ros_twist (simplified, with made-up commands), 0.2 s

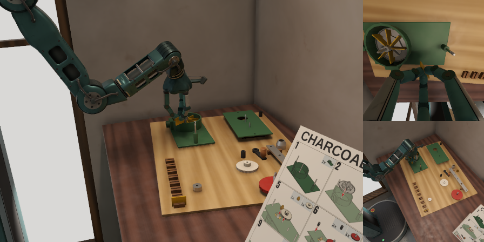R 510 87 101, 0 2 -100, -55 -84 -2, 0, tips 0 -7 150, 9 5 153, -6 3 151. Base. Camera 241 -1107 562, 21 91 -37, 97 -25 -5

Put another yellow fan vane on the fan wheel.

twist: {linear: {x: 0.061, y: 0.182, z: -0.008}, angular: {x: -0.05, y: -0.01, z: 0.46}}
gripper: {position: 0.003}
thumb: {thumb_x: 0.000, thumb_y: 0.000, thumb_z: 0.000}
index: {index_x: -0.005, index_y: 0.000, index_z: -0.005}
middle: {middle_x: 0.005, middle_y: 0.000, middle_z: -0.005}
cmd_vel: {linear: {x: 0.000, y: 0.000}, angular: {z: 0.00}}
